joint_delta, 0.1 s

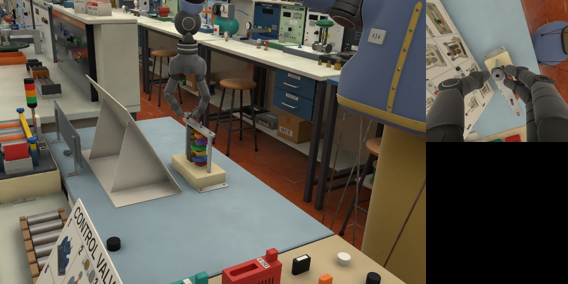R joints 120 46 -126 119 -69 12 7, 667 -292 187, -1 0 -100, -87 49 0, 28, tips 0 -26 176, 15 25 178, -15 25 178. Torso joints 698. Base. Camera 1208 801 567, -47 -80 -37, -87 49 3

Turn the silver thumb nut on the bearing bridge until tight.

R510494485501511503265501t500500500i500500500 B500500500
